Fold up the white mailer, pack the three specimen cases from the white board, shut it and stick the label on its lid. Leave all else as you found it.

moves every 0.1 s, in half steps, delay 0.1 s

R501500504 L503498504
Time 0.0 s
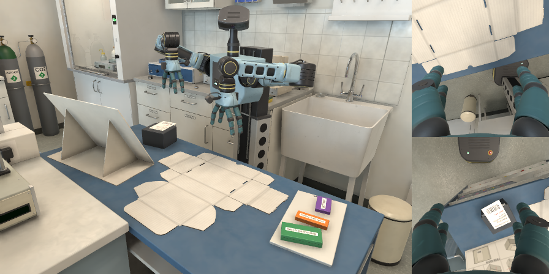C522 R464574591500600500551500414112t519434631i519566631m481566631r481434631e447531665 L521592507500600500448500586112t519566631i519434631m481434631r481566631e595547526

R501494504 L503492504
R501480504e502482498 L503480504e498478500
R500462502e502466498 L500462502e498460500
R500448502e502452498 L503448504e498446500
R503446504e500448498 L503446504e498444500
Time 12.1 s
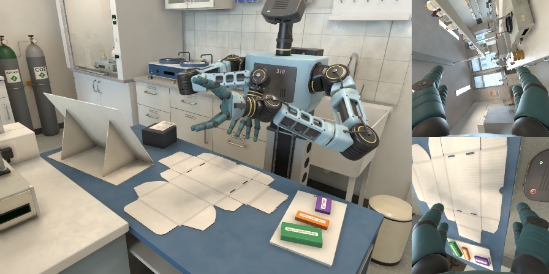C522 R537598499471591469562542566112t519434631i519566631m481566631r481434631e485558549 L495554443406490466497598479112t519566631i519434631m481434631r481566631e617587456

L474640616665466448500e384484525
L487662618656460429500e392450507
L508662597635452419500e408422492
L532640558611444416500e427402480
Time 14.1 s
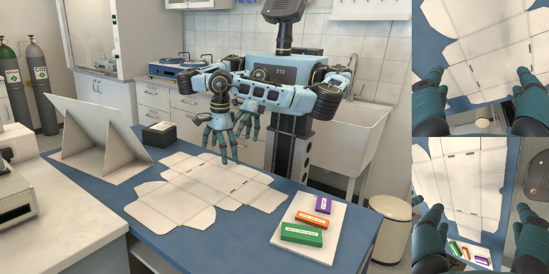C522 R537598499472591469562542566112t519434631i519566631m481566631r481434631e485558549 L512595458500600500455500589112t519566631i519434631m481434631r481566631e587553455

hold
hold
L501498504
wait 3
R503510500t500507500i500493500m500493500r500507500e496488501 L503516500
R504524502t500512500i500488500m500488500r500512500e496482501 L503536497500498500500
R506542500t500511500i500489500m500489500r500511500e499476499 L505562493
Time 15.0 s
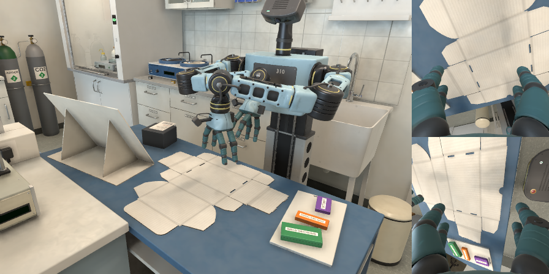C522 R537599499471591469562542566108t519438631i519562632m481562632r481438632e485558549 L512596458500600500455500589112t519566631i519434631m481434631r481566631e587554455

R507556499t500511500i500489500m500489500r500511500e500482497 L505580490
R507566499t500511500i500489500m500489500r500511500e506496495 L506592489
R509570497500498500500t500511495i500489497m500489497r500511497 L506598489
R507570499t500511488i500490491m500490491r500510491 L507600490
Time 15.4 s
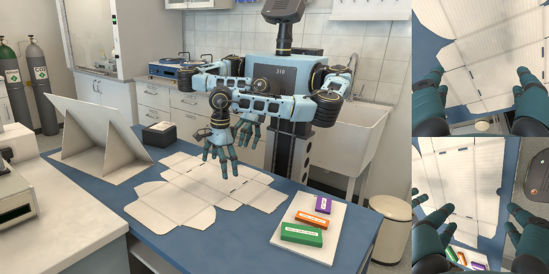C522 R538607498471591469562542566079t519453631i519548631m481548632r481452631e485555548 L512609456500600500454500589112t519566631i519434631m481434631r481566631e588559454

R507570499t500516483i500486485m500486485r500514485 L507596490
R507570499t500514485i500485483m500485483r500515483 L505580493
R509568497t500510490i500488487m500488487r500512487 L503560497
R507558499t500503496i500491491m500492491r500509491 L503542500
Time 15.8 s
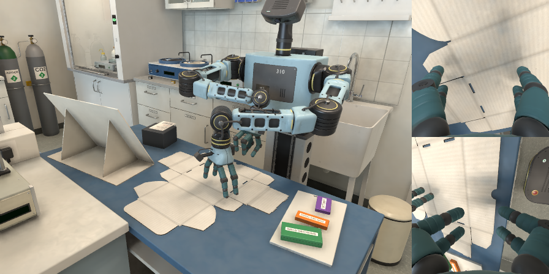C522 R539619498471591469561542567043t519472613i519531616m481531616r481469616e486559547 L513624454500600500454500589112t519566631i519434631m481434631r481566631e590565455

R506544500t500502497i500497496m500497496r500503496 L501530501
R504528502i500498497m500498497r500502497
Rt500503499i500496499m500496499r500504499
Rt500501500i500499500m500499500r500501500
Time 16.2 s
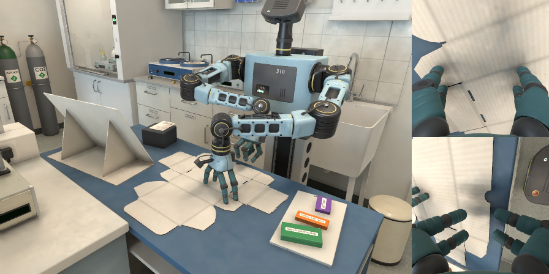C522 R540626497471591469561542567035t519475609i519526610m481526610r481474610e488563547 L513628454500600500454500589112t519566631i519434631m481434631r481566631e590568456

Ri500500499m500500499r500500499
Rt500499500i500501500m500501500r500499500
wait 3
R500498500
hold
Li500501500m500501500
Li500501501m500501501
R500500500
Li500502501m500502501
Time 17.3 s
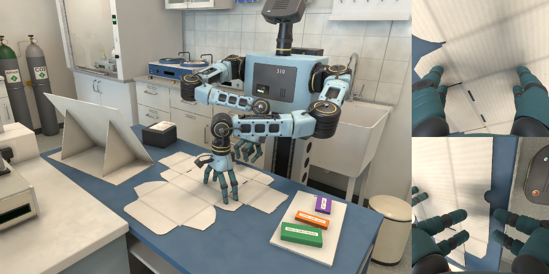C522 R540626497472591469561542567034t519475610i519525610m481525610r481475610e488563547 L513628454500600500454500589112t519566631i519433631m481433631r481566631e590568456

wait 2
L506506497
L509508495
L513508491
L516506488m500501500
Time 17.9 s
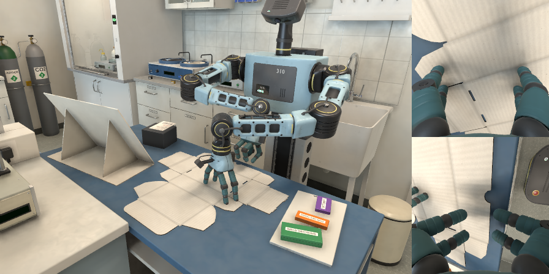C522 R539626497472591469561542567034t519475610i519525610m481525610r481475610e488563547 L513628454500600500454500589112t519567631i519435631m481435631r481567631e590568456

Lt500498501r500498501
Lr500497501
hold
Lt500497501i500499500m500499500
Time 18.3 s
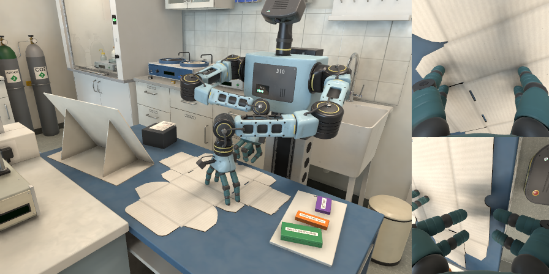C522 R539626497472591469561542567034t519475610i519525610m481525610r481475610e488563547 L515628453500600499454500589112t519567631i519435632m481435631r481568630e591568455

Lr500496502
Li500499499m500499500
R503502497 L504508499
R505518490 L506514497
R506532483 L506522497
R502530479 Lt500497501i500499500m500499500r500496501
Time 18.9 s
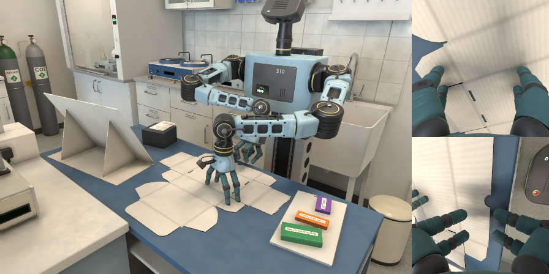C522 R540627496472591469561542567034t519475610i519525610m481525610r481475610e488564547 L515628453500600500454500589112t519567631i519434631m481434631r481567631e591568455

R495520480 L506522497
R487508477
R482502478 Lr500496502
R485500481
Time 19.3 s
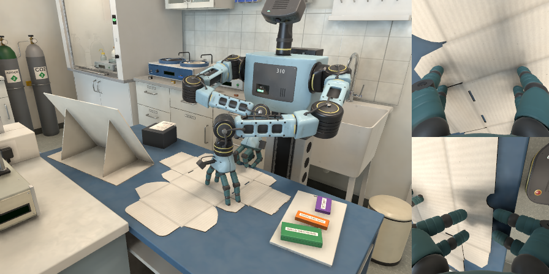C522 R539631494472591469561542567034t519475610i519525610m481525610r481475610e489565546 L515628453499600500454500589112t519566631i519434631m481433631r481567631e591568455

R489498485 Lr500495502
R491492487 L506522497
R491486487i500499499m500499499
R491476487 Lm500501500
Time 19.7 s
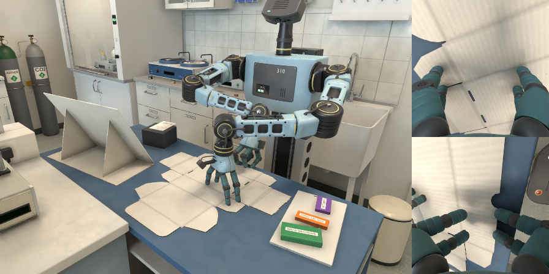C522 R538630493472591469561542567036t519475610i519527611m481527611r481475610e489565546 L515628453499600500454500589112t519566631i519433631m481433631r481566631e591568455

R491468487m500497498 Lt499498501i500501501
R487462483i500497498 Lm500502500
R482458478i500497497m500497497 Li500502501
R476456474m500496497 Lm500503501
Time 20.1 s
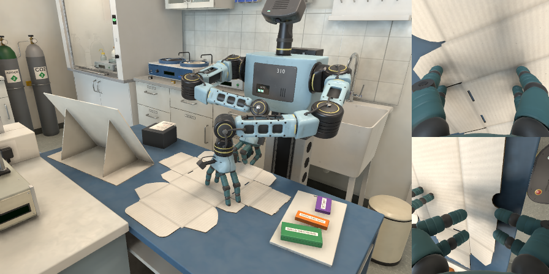C522 R537625492472591469561541567036t519475610i519527611m481527611r481475610e488563546 L515628452499600500454500589112t519565631i519432631m481432630r481566631e591568455

R470458468i500496497 Lt499499501
R465464462i500496497m500496497 Li500503501
R461468457 Lm500504502
R458476455496502504500 Li500503501
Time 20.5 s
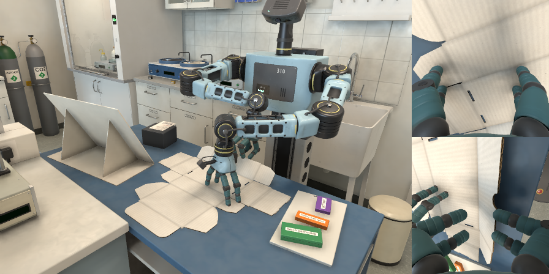C522 R534618488472591469561541568033t519475610i519524608m481524608r481475610e487559547 L515628452498600500454499589112t519565632i519433631m481433630r481566631e591568455

R456484453493502507500 Lt499499500
R458494455488502511500i500501502m500500502 Li500504501m500504502r500497501
R459504456487502512500i500502503m500501503 Lm500505502
R462516459485500514500i500504504m500503504 Li500504502r500497502
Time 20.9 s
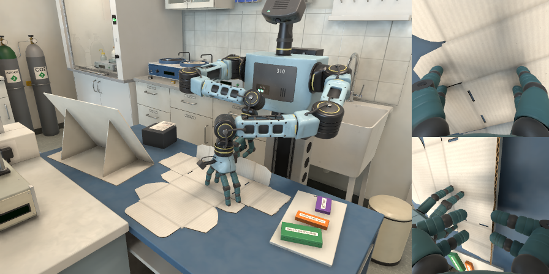C522 R528614481470589466560546566029t519475610i519521605m481521605r481475610e486556547 L515628452499600500454500589112t519566631i519433630m481433630r481566631e591568455

R463526466487500515500i500505505m500505505 Lt499499500m500505502
R454534486488500514500i500508506m500507506
R439538508490502512500i500510508m500510508 Lm500505503
R423538525491500508500i500511507m500511508 Lt499499501
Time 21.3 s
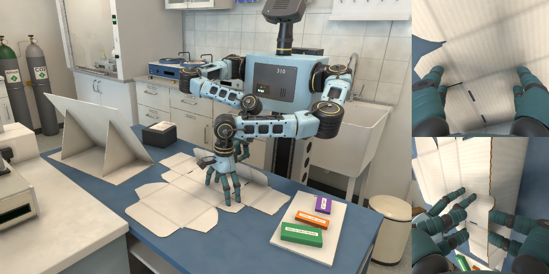C522 R522617477464584461557554562031t519475610i519522608m481521607r481475610e486556547 L515628452499600500454500589112t518566631i519434631m481434631r481567631e591568455

R418528532i500503502m500507505
R438520527497500503500i500501500 Lm500505502
R463512516i500499499m500503501 Lr500495502
Ri500498498m500502501 Lr500495501
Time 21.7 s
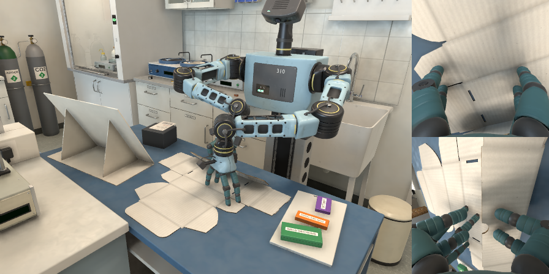C522 R511620481462582458556557561036t519475610i519527611m481527611r481475610e480558555 L515628452499600500454500589112t518566631i519434631m481433631r481567631e591568455

Rm500502501 Li500504501
R490506498m500502501
hold
R490506498m500502501 Li500504502
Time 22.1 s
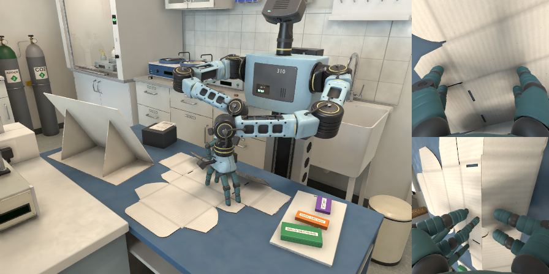C522 R510621482462582458556557561034t519475610i519525610m481526610r481475610e479557557 L515628452499600499454500589112t518566631i519434631m481433631r481566631e591568455

R477512502 Lm500506501
R467516509501502501500
R472504526507502496500 Lt500498500
R484490545513502491500 Lm500506502
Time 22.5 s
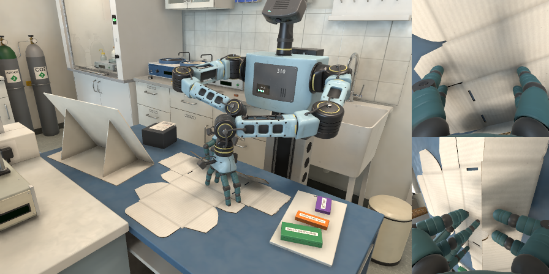C522 R509621482462582458556557561033t519475610i519524609m481525609r481475610e478557558 L515628452499600499454500589112t518566631i519434631m481434631r481566631e591568455

R502482561512500489500e480476535 Lr500495502
R520480572e482478533
R528490577e486492532 Li500505502
R528500575m500501501e489498526
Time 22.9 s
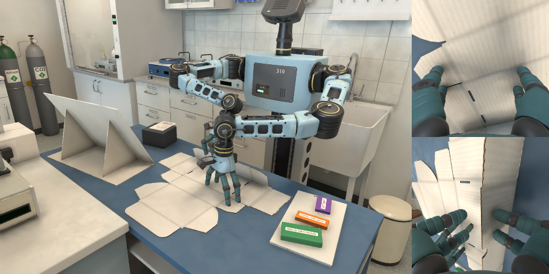C522 R509619492466586462559550563034t519475610i519525609m481527611r481475610e474555564 L515628452499600499454500589112t519566631i519433631m481433630r481566631e591568455

R521482555501502499500m500500499e491494522 Lr500495503
R511458533502506496500m500499499 Lt499498501m500507503
R501442518499520479500m500498498
R492446518497536462500 Lr500494502
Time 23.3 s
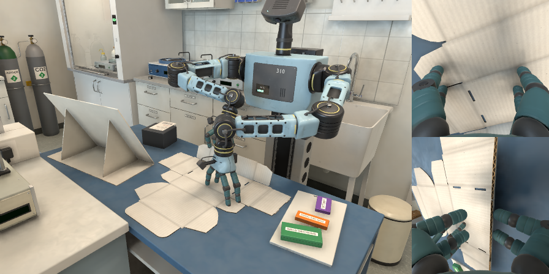C522 R512617500467587463560550563034t519475610i519525609m481526611r481475610e472554568 L515628452499600500454500589112t519566631i519433631m481434630r481567631e592568455

R486460521495550447500 Li500506501
R486472524494556440500 Lt500498501m500507503
R486482524494558437500
R486486524494560435500
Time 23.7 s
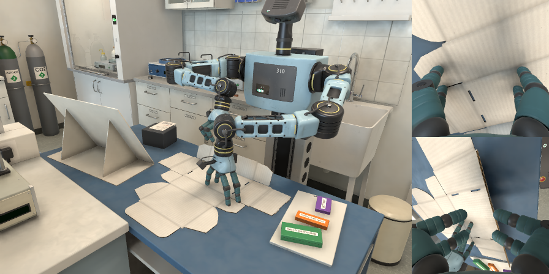C522 R510609504483593467585531542034t519475610i519525609m481525609r481475610e469553577 L515628452499600500454500589112t518566631i519434630m481433631r481566631e591568455

R485490522494560435500 Li500505502
R484494523494560435500
R485496525493560436500 Li500506503r500494502
R485496525493558436500 Li500506503
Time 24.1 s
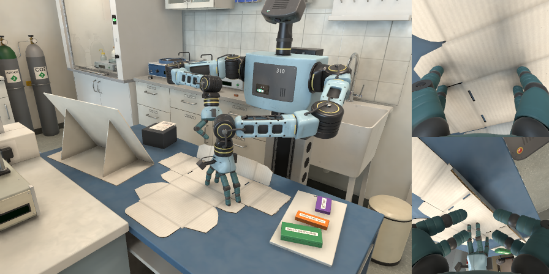C522 R508607508506594466599498511034t519475610i519525609m481525609r481475610e468556591 L515628452499600500454500589112t519566631i519434630m481433631r481566631e591568455

R485498525493558436500 Lm500508503
R485498525494558437500 Lt499498502
R486498526494560437500
R488498525494558437500
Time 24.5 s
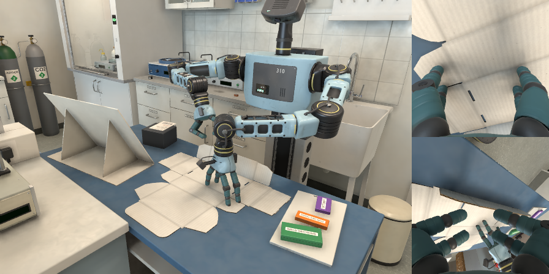C522 R506607512525587457591464480034t519475610i519525609m481525609r481475610e469558607 L515628452499600500454500589112t518566631i519434631m481433631r481566631e591568455

R489498521494550446500 Lt500498501m500508503
R492500515494538459500
R494500508498524474500 Lt500498500
hold
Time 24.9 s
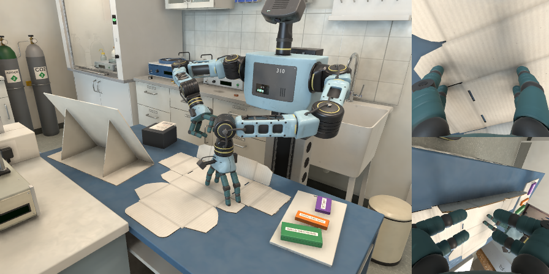C522 R505606515535576446569440460034t519475610i519525609m481525609r481475610e473558619 L515628452499600500454500589112t519566632i519434631m481433631r481566631e592568455

hold
Lm500509503
hold
Lr500494503
Li500507503
hold
R503500497
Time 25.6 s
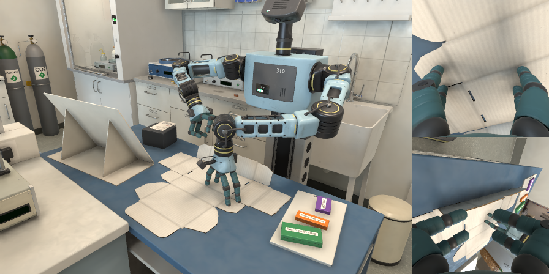C522 R505606516536575445565437458034t519475610i519525609m481525609r481475610e474557621 L515628452499600500454500589112t519566631i519434631m481434631r481566631e591568455

R504502496
hold
Lr500493502
Lt500497500i500507502
hold
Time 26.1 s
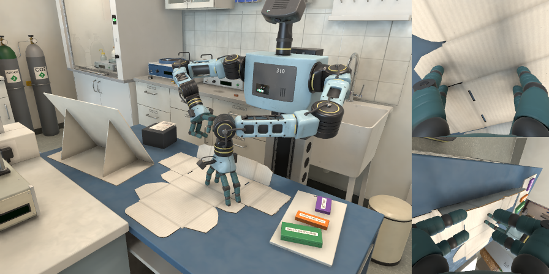C522 R505607515536575445566437458034t519475610i519525609m481525609r481475610e473558621 L515628452499600500454500589112t519566631i519434631m481434631r481566631e591568455

hold
hold
R499528496494498505500 Lt499498501
R496554493488498511500
R492572488488498511500 Lt499498502m500509503
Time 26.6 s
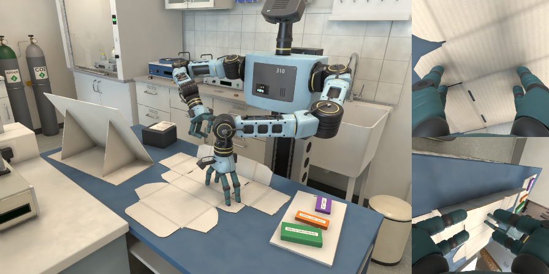C522 R505607515536575444566437458034t519475610i519525609m481525609r481475610e474558621 L515628452500600500454500589112t519566630i519434631m481434631r481566631e591568455

R487566483
R477542472e491512476
R469514461 Lt500497501
R464492443
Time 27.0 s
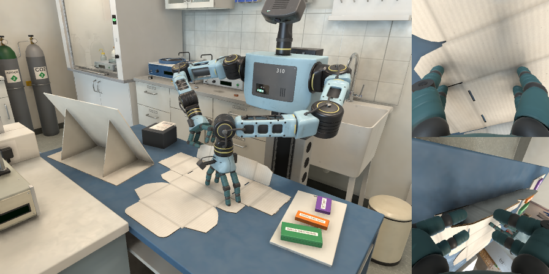C522 R503617513534573441569438462034t519475610i519525609m481525609r481475610e473561619 L515628452499600500454500589112t518566631i519434631m481434631r481566631e591568455

R469482428
R486480415
R508482411
R531488416504504507500
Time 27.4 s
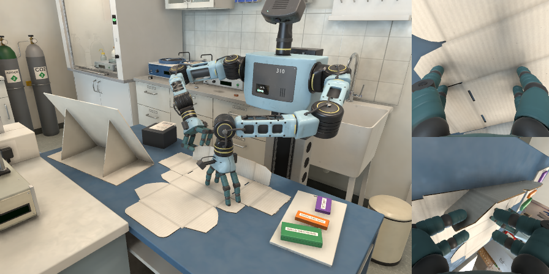C522 R498616505534574441569438462034t519475610i519525609m481525609r481475610e471563610 L515628452499600500454500589112t518566631i519434631m481434631r481566631e591568455

R551496428509506513500
R561504446513508517500
R568510462516508520500e499498414
R567514481515508519500
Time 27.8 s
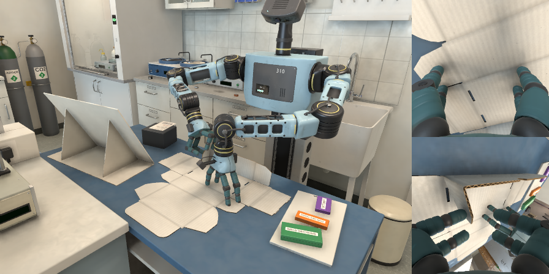C522 R504615492529578444571443458034t519475610i519525609m481525609r481475610e469565596 L515628452499600500454500589112t518566631i519434631m481434631r481566631e591568455

R563514494513508517500 Lr500493503
R545510502t500501500
R525506501 Lr500492503
hold
